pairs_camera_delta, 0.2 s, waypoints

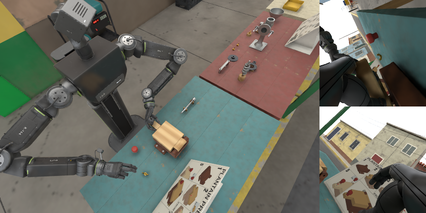R -132 289 728, 73 43 53, 67 -32 -67, 50, tips 13 8 104, 20 71 105, 5 71 105, -9 34 56, -18 33 50. L -18 118 932, 70 71 -12, 70 -63 33, 30, tips 14 -16 105, 21 -59 105, 6 -59 106, -9 -36 47, -18 -35 43. Base. Camera 923, -9 -54 -84

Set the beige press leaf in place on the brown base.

R: position x=+0 y=+0 z=+0 grip=+1 thumb thumb_x=+0 thumb_y=+0 thumb_z=+0 index index_x=+0 index_y=+0 index_z=+0 middle middle_x=+0 middle_y=+0 middle_z=+0 ring ring_x=+0 ring_y=+0 ring_z=+0 little little_x=+0 little_y=+0 little_z=-1 | L: position x=+1 y=+4 z=+6 rotation rx=-0.2 ry=+0.2 rz=-0.1 grip=-15 thumb thumb_x=-1 thumb_y=-30 thumb_z=-10 index index_x=-2 index_y=+16 index_z=-5 middle middle_x=-1 middle_y=+15 middle_z=-7 ring ring_x=+0 ring_y=+1 ring_z=+0 little little_x=+1 little_y=+1 little_z=+1 | base forward=+0 left=+0 turn_left=+0.0
